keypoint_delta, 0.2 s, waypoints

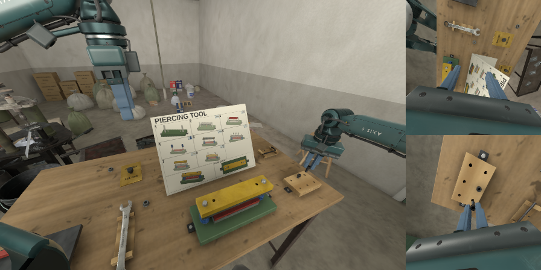R 432 393 401, -1 100 0, -85 -1 53, 12. L -173 113 299, 0 100 0, -37 0 93, 58. Base. Camera 472, 0 53 85, 100 0 0

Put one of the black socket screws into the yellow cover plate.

R479476490491500508509500493 L500500500 B500500500
